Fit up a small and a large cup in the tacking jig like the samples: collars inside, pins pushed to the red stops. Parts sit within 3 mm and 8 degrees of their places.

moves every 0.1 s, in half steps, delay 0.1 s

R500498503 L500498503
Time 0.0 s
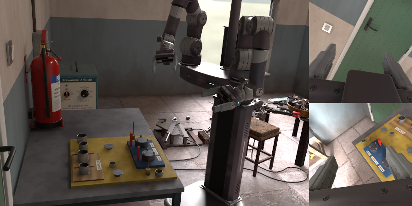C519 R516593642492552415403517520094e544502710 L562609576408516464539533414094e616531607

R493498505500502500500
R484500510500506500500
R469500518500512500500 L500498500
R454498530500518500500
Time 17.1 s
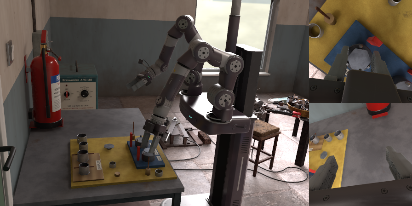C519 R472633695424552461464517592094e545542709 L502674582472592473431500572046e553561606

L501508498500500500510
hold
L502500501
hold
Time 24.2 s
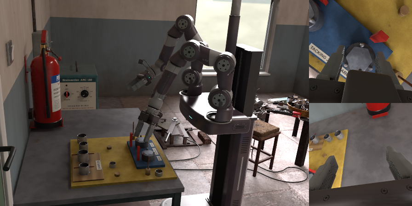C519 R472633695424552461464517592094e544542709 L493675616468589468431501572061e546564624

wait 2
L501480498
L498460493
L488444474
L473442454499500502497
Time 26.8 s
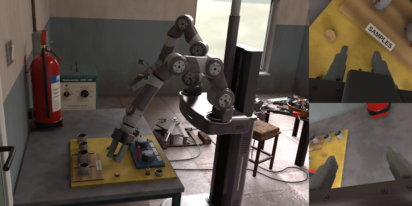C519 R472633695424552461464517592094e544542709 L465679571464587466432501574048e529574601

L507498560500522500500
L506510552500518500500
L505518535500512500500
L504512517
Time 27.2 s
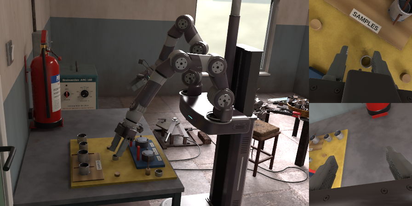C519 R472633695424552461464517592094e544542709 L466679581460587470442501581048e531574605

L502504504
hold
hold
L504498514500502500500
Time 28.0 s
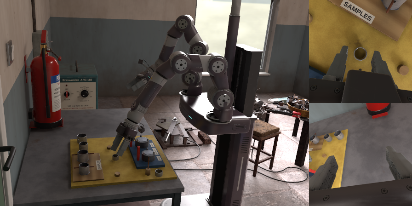C519 R472633695424552461464517592094e544542709 L466680586459587471445501583048e532575607

hold
L502502501
L500506500503500500500
L498508499
L497508497
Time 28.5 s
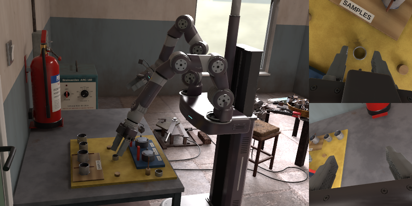C519 R472633695424552461464517592094e544542709 L466681586460587472445501583048e531576607

L497508497
L497506497
L498506496
L498508496
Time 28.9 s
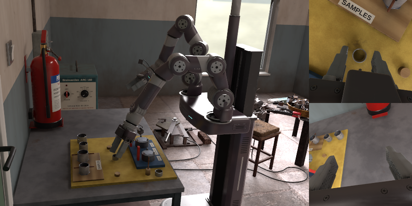C519 R472633695424552461464517592094e544542709 L465683586460587473445501583048e530577607

L497508497
L497506497
L498504499
hold
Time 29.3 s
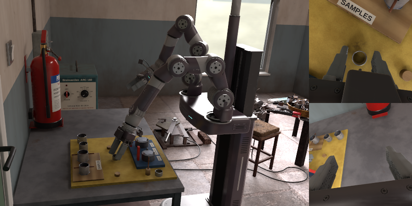C519 R472633695424552461464517592094e544542709 L464685585460587473445501583048e529579606

hold
L501498498500500500472
hold
hold
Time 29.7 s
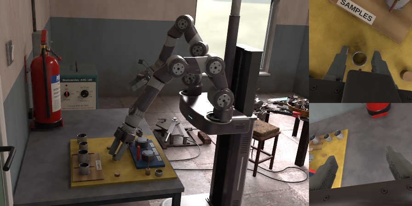C519 R472633695424552461464517592094e544542709 L464686585460587473445501583028e529579606

hold
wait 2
L503498500500500503490
L503494500
L503480500500498500500
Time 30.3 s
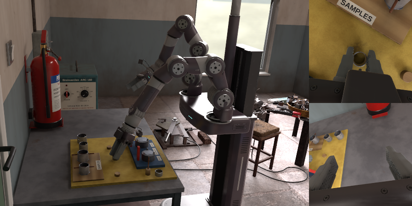C519 R472633695424552461464517592094e544542709 L464686585459587473445500583028e530580606

Re499500502 L504460501e497460500
L513436500
L523420498500498500500
L538414495500494500500
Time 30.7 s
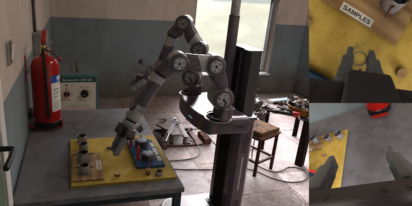C519 R472633695424552461464517592094e544541709 L465678585459587472444500583028e531572606

L554420495500492500500
L573442493501490498500
L590466492501488498500
L600488489500486497500
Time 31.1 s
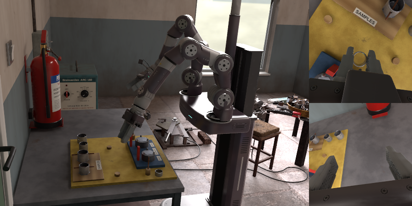C519 R472633695424552461464517592094e544542709 L476662584460587471440499580028e543558607

L601506491500486497500e564486504
Re502500501 L590526492501488498500e547502503
Re499500502 L573540493500490500500e533516501
L547542497
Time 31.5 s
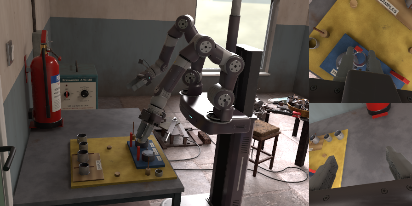C519 R472633695424552461464517592094e544542709 L496662583463587468433499574028e557555608

L523536498
L508520499501498498500
L503506500
hold
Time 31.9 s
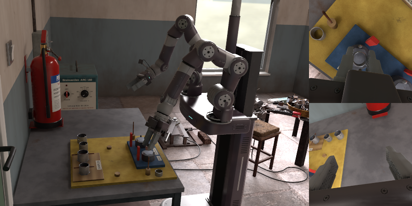C519 R472633695424552461464517592094e544541709 L502670582465587467431499572028e559560608

hold
hold
L502502501e491498498
L501508498497502500500
L501510498
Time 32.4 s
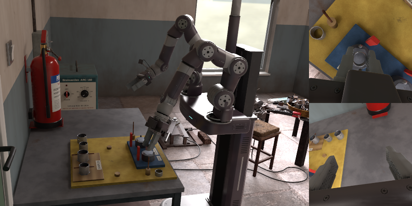C519 R472633695424552461464517592094e543541709 L502670583465587466431500572028e558560608

L500510500
L502510501
L503510500e489506501
Re503500500 L500506500500500500510e486500498
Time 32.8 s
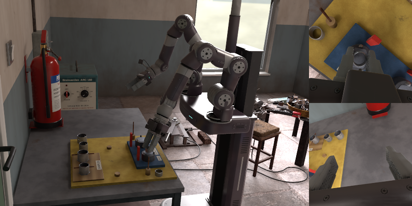C519 R472633695424552461464517592094e543541709 L502673582464587466431500573028e557562608

L500504500500500500509e488500498
hold
hold
hold
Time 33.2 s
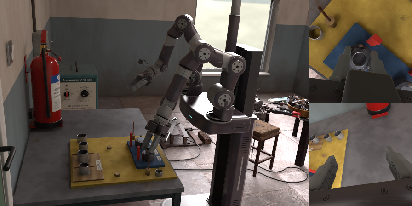C519 R472633695424552461464517592094e543541709 L502674582464587466431501573037e555562608

hold
L503480500501500498500
L505462497502502494500
L509466492507506485500
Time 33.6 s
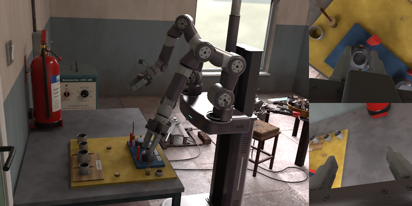C519 R472633695424552461464517592094e543541709 L502671582465587466431501573037e556561608

L514480486511508478500
L515490482510510475500
L515494482512510476500
L517498483512510479509
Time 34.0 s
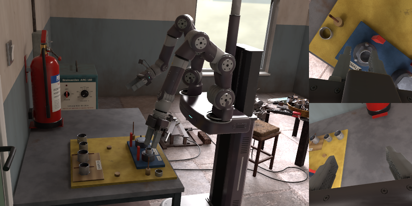C519 R472633695424552461464517592094e543541709 L505667580477594475437505577037e549550603

L518500481511512483500
L519500477509512486500
L518498476510514491507
L519496471512518495500
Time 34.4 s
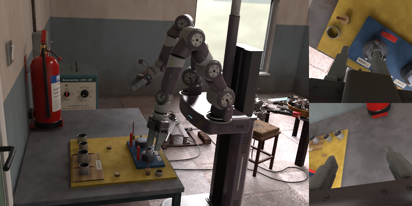C519 R472633695424552461464517592094e543541709 L509667575488598486445505583053e543546595

L521496465514522499500
L522498464513522503500
L519502464507522511500
L518506466500520516500
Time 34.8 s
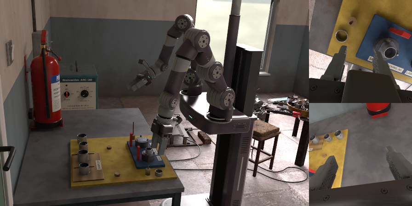C519 R472633695424552461464517592094e543541709 L513667568485599497457496590053e546546588

L514510467495518519500
L511520471492516519500
L510528472488514521500
L508532475485512524500
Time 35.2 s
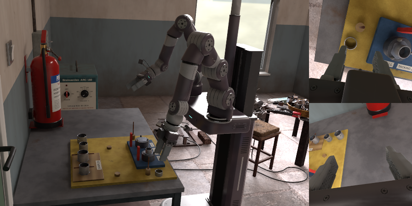C519 R472633695424552461464517592094e543541709 L516671562472596497469494595053e549549581

L507536480484512523500
L500538484486508517500
L495534491492504509500
L495520496496502505500
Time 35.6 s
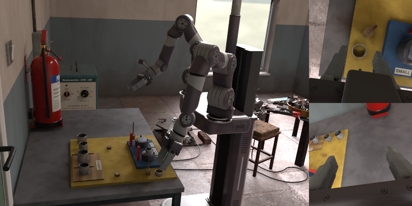C519 R472633695424552461464517592094e543541709 L516679558458590490475499597053e556560582

L497508500499502502500
hold
L502498501
L502498501
L499502502
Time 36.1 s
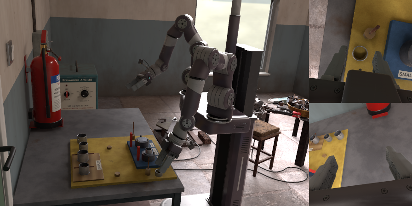C519 R472633695424552461464517592094e543541709 L516680557457589489476500597053e556563581

L496506502
L496508502
L497508500e500510500
L497508500e500510500
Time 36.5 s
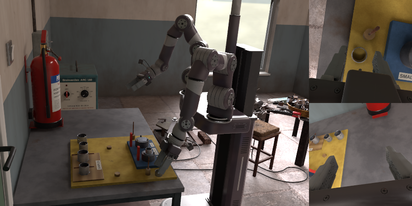C519 R472633695424552461464517592094e544541709 L515682557457589490477500597053e556565581

Re503502500 L496508499e500510500
Re499500502 L496508499e498510499
Re497500503 L496508499e500510500
Re497500503 L497508500e500510500
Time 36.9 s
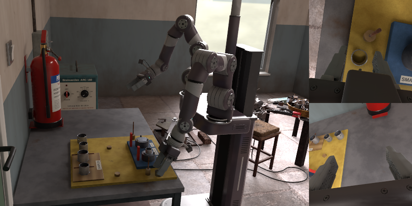C519 R472633695424552461464517592094e544542709 L514684557457589490476500597053e555567581

L497506500
L500504500
hold
L500498500
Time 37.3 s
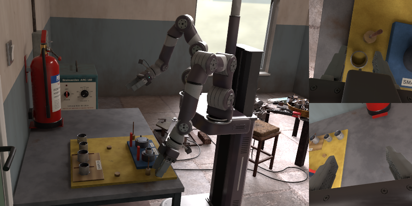C519 R472633695424552461464517592094e544541709 L513686557457590490476500597053e555568581

L500498500502500501471
hold
hold
hold
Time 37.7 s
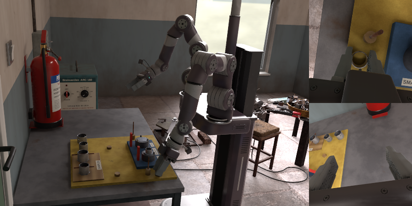C519 R472633695424552461464517592094e544541709 L513685557456589490477499597032e555568581

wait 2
L500498500500500500490
L502496501
L502482501501500498500
L500462503501500496500
L500448510505500491500
L499440517510498485500
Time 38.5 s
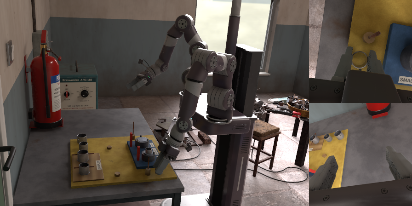C519 R472633695424552461464517592094e544541709 L513682557458590491476499597032e555565581

L499442520514498480500
L499450520513500482500
L498458522513500485500
L497460526511498483500
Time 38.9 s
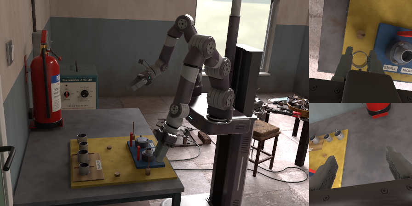C519 R472633695424552461464517592094e544541709 L513669561469595497475494597032e551550581

L494464547507498482500
L487466572503496481500
L477476590496494486500
L472488594492494494500
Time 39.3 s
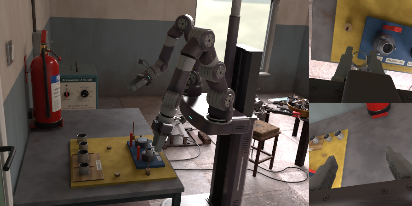C519 R472633695424552461464517592094e544541709 L510661572482598501471494596032e550544593

L470496589492492501500
L472498581491488508500
L474498572490486512500
L478498565493486515500
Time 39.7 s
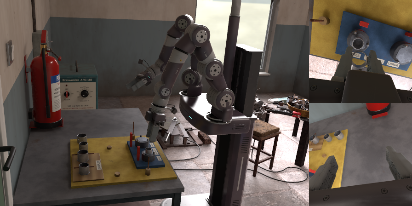C519 R472633695424552461464517592094e544541709 L504660588482598492466501594032e548543602

L480498559496486517500
L481500557495484519500
L478500565492480522500
L475508570492478522500
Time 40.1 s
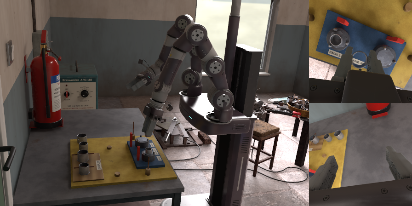C519 R472633695424552461464517592094e544541709 L499660601472595484456502590032e548544611

L475524570493480518500
L481538557497482510500
L489540532
L497532513502496501500
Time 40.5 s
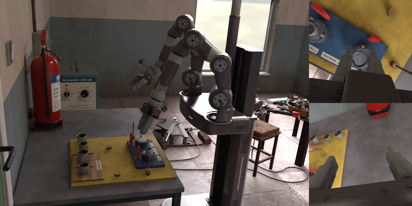C519 R472633695424552461464517592094e544541709 L494665615464589473443502582032e546552622

L502516501
L504504498
hold
hold
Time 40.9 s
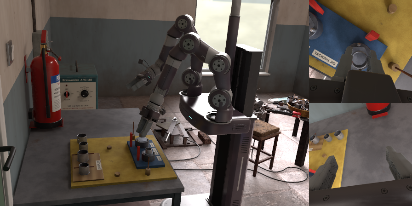C519 R472633695424552461464517592094e544541709 L493669616464589473442501581032e544555624

L501500498
L501506498500498500500
L501510498
L503510500
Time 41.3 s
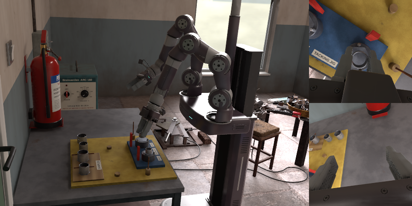C519 R472633695424552461464517592094e544541709 L493670616464589473441501581032e544556624

L503510500
L501510498
L501510498502500501510
hold
